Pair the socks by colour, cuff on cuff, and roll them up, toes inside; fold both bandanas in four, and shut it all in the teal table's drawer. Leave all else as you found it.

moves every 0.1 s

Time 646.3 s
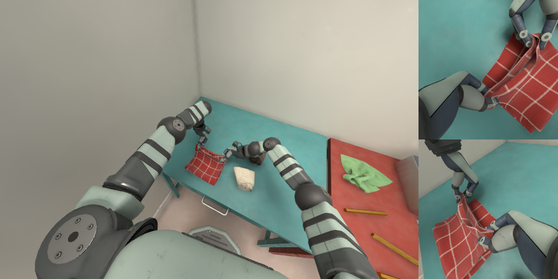C552 R514664342425555463492549587000t513529604i517540605m503537605r489538603e577611277 L487663360472571435452431445000t512471605i514459605m505461606r489462602e470584322 E518552

R502501501 L498507501499498501500
R504503504499500500500 L500509504497498502500e520524489
R505504505 L504506506496500503500e513521491
R505504504499499501500 L503505505495500503500e501516496
R504504504498499501500 L500505501495500503500e497515497
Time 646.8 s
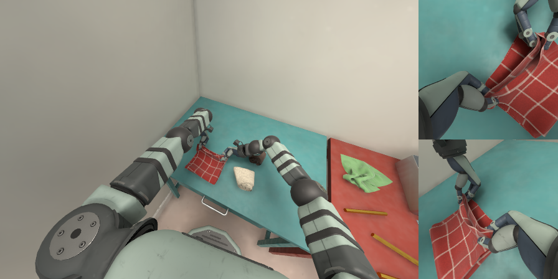C552 R516666344425553461491551586000t513529604i517540605m503537605r489538603e573608280 L488667364469565431455426450000t512471605i514459605m505461606r489462602e475592319 E518552

R504503504 L498503499496500502500
L498502498
hold
hold
hold
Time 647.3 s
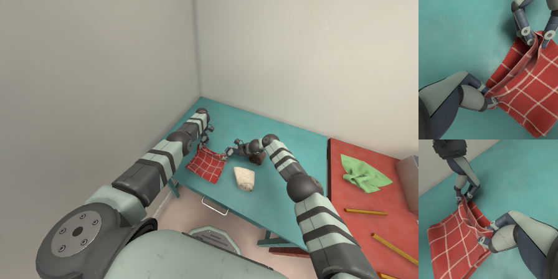C552 R517667346425553461491551585000t513529604i517540605m503537605r489538603e570606283 L489668364468563429456424452000t512471605i514459605m505461606r489462602e474596318 E518552

R502498498t501513495i499490496m501497498r500501500 L499498498500499501500t503481493i502510496m499505496r500499500
R503497499t501507498i500499499m500505500r499507500 L499498499499499501500t502490497i503502499m499498499r500493500
R503496499t500499500i501510501m500511500r499511501 Lt501501499i502492501m500490499r500490500
R502496498500501500500t500496500i502511500m500515500r500513500 L498499497t500505500i501487501m500487501r500488500e491503502
R504496501501501500500t500494501i502513500m500514500r500510500 L500497499501499499500t500507500i500487500m500487499r501492500e492497503
